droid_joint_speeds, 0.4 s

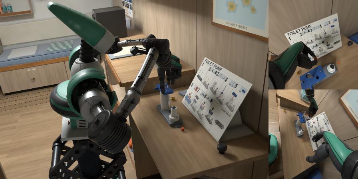R joints 118 88 -72 130 118 -80 -1, 350 -225 1124, 0 0 -100, 64 77 0, 68, tips 15 5 124, 24 88 125, 7 88 125, -10 40 66, -21 39 59. L joints 98 58 -77 123 73 -63 72, 487 66 1036, -4 -42 -90, -100 10 0, 2, tips 15 -33 124, 16 -56 126, 7 -45 62, -10 -42 56, -22 -42 51. Torso joints 221. Base. Camera 65 -1104 1550, 15 89 -42, 97 -21 -10

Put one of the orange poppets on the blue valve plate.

[0.00, 0.00, 0.00, 0.00, 0.00, 0.00, 0.00, 0.28, 0.000, 0.000, 0.000, 0.000, 0.000, 0.000, 0.000, 0.000, 0.000, 0.000, 0.000, 0.000, 0.000, 0.000, 0.000, -0.19, 0.53, 0.06, 0.17, 0.16, 0.21, -0.37, 1.00, 0.000, 0.000, 0.000, 0.000, 0.000, 0.000, 0.000, 0.000, 0.000, 0.000, 0.000, 0.000, 0.000, 0.000, 0.000, 0.000, 0.000, 0.000, 0.000]
